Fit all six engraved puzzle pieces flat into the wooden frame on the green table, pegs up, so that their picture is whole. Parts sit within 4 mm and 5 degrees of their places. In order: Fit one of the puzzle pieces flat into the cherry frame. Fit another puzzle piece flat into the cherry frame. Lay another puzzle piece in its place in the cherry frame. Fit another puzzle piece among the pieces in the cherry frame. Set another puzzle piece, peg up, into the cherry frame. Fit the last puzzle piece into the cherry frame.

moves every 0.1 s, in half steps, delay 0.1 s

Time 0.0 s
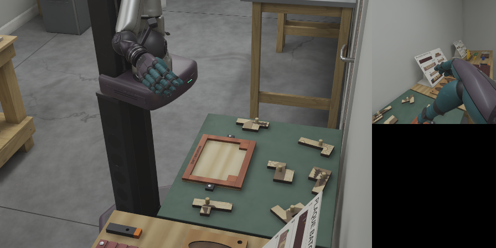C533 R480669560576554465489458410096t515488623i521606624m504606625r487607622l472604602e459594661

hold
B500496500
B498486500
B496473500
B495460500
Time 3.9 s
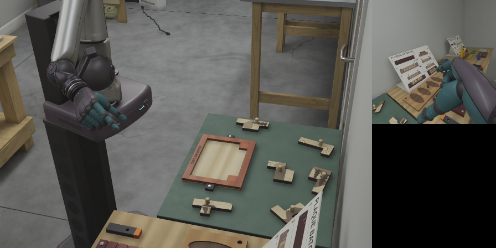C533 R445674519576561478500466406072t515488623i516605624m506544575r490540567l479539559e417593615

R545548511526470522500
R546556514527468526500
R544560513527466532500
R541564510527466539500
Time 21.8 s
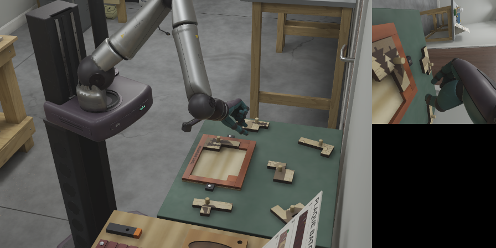C533 R536725582566575497511494599013t515527624i515567626m507543574r490540566l479539559e482624614

R624498490501520498500e523530508
R624500490501518498500
R623498487501520498500
R622498489499520497500
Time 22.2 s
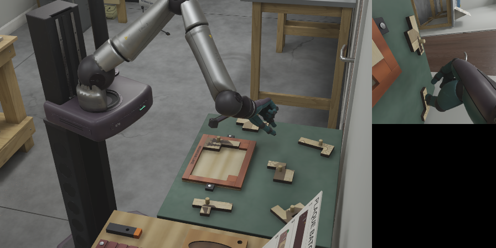C533 R558725580565575490522494597013t515527624i515567626m507543574r490540566l479539559e486629615

R622500489499520497500
R620506488498518499500
R613512490498518499500
R592522489499514497500e532558492
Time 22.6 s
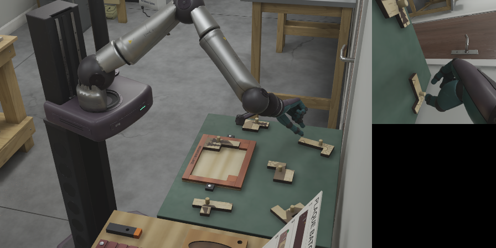C533 R579726577564575482532495595013t515527624i515567626m507543574r490540566l479539559e492637613

R570528492499512497500
R542528495
R522522497
hold
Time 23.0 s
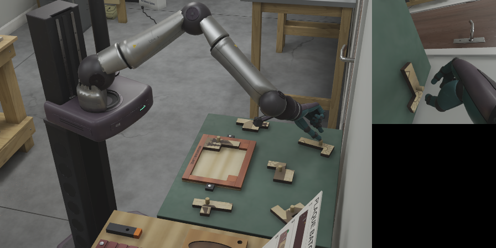C533 R589730576563575479537495593013t515527624i515567626m507543574r490540566l479539559e495644612

hold
hold
hold
R497506497
R497516497
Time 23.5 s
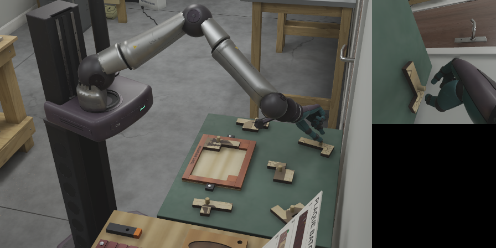C533 R590731576563574479537495593013t515527624i515567626m507543574r490540566l479539559e496645612

R497522497
R498524499
R498518499
R498514499
